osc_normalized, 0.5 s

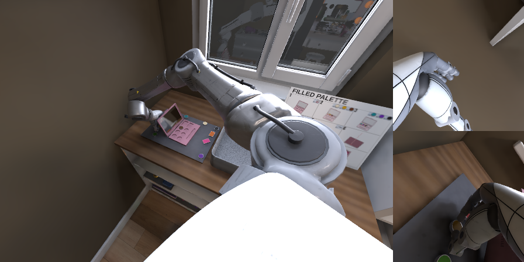R 690 -307 820, -15 -8 -98, 48 -88 0, 8, tips 17 33 122, 18 68 123, 7 47 73, -11 45 65. L 451 427 1298, 89 -39 -23, -35 -92 18, 104, tips 9 10 133, 25 -112 135, 6 -113 135, -11 -113 131. Base. Head -44 48. Camera 111 -53 1449, 48 -46 -75, -69 -72 0

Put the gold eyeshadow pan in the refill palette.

[0.023, 0.010, 0.147, -0.002, 0.002, -0.013, 1.00, 0.001, 0.010, -0.006, 0.000, 0.000, 0.000, 0.000, 0.006, -0.002, 0.000, 0.000, 0.000, 0.000, 0.000, 0.000, 0.000, 0.000, 0.000, -1.00, 0.000, 0.000, 0.000, 0.000, 0.000, 0.000, 0.000, 0.000, 0.000, 0.000, 0.000, 0.000, 0.000, 0.000, 0.000, 0.000, 0.000]
